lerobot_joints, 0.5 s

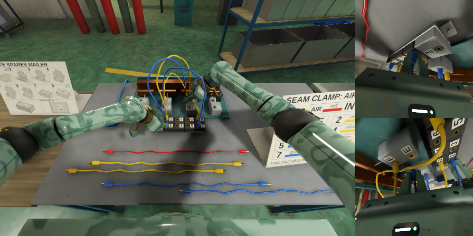R joints 65 16 -60 58 102 -76 -25, 611 -46 106, 16 56 -81, -96 27 0, 14. L joints 60 36 -79 98 74 -56 17, 495 59 59, 30 -50 -81, 86 51 0, 14. Torso joints 393. Base. Head 0 52. Camera 124 0 573, 62 0 -78, 0 -100 0
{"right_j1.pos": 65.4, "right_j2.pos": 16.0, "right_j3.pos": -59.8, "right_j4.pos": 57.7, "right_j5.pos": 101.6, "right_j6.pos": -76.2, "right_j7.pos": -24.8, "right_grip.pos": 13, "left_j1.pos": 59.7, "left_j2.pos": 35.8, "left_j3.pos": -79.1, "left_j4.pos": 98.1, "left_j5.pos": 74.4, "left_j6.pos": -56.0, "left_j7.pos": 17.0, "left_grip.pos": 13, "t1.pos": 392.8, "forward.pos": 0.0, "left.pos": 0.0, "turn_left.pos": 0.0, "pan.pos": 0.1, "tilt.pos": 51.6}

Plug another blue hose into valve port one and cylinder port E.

{"right_j1.pos": 65.2, "right_j2.pos": 17.8, "right_j3.pos": -58.0, "right_j4.pos": 55.3, "right_j5.pos": 103.8, "right_j6.pos": -77.7, "right_j7.pos": -29.1, "right_grip.pos": 0, "left_j1.pos": 59.8, "left_j2.pos": 35.8, "left_j3.pos": -79.2, "left_j4.pos": 98.1, "left_j5.pos": 74.6, "left_j6.pos": -56.4, "left_j7.pos": 17.2, "left_grip.pos": 0, "t1.pos": 392.7, "forward.pos": 0.2, "left.pos": 0.1, "turn_left.pos": 0.0, "pan.pos": 0.0, "tilt.pos": 51.6}
